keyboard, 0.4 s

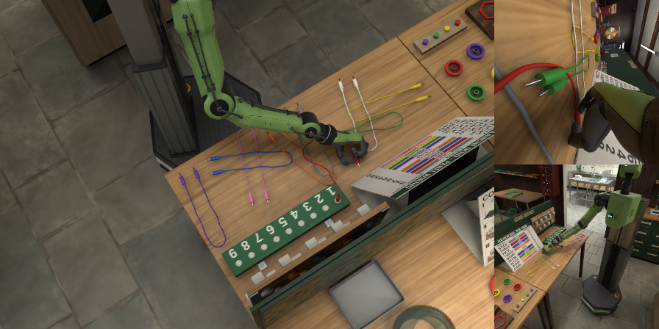R 250 1691 657, 37 68 -63, 86 0 51, 9, tips 17 30 106, 18 64 107, 7 43 70, -10 42 61. Base. Camera 2512, -5 93 36, 100 6 0

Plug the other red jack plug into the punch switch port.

> x4 thumb 1 6 -2 index 1 -7 -3 middle 0 0 2 ring 0 -1 3
